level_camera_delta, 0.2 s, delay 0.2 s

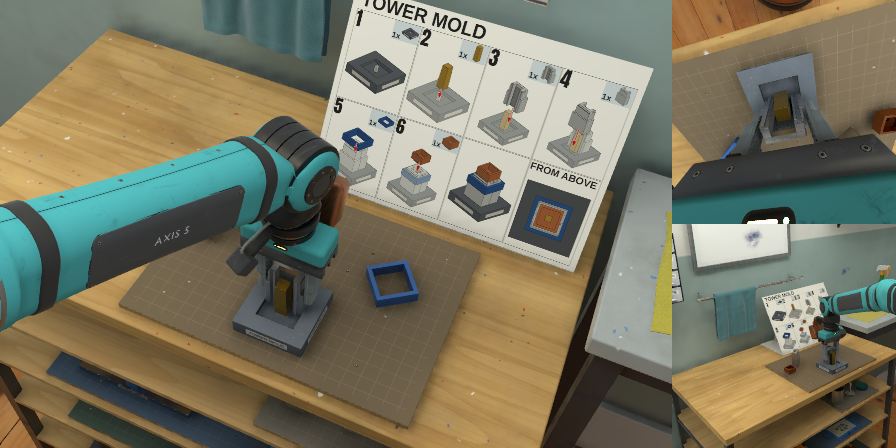R -32 816 592, -2 100 1, -91 -2 41, 54. Camera 1679, 3 76 65, 100 -4 0

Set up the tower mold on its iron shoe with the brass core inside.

R500505502499500497490
